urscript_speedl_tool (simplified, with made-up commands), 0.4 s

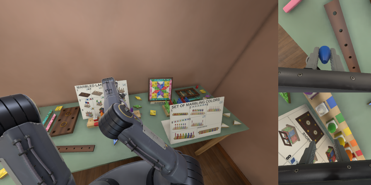R -188 561 477, -2 99 10, -28 9 -96, 40. L -541 640 152, 0 100 0, 46 0 89, 24. Base. Camera 734, 0 67 74, 100 0 0

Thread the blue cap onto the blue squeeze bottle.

right: speedl(in_tool([0.112, -0.124, -0.012, 0.18, -0.06, -0.68]), a=5)
right: rq_move(162)
left: speedl(in_tool([0.140, -0.015, -0.031, -0.01, -0.01, -0.91]), a=5)
left: rq_move(212)
set_base([0.000, 0.000, 0.000])
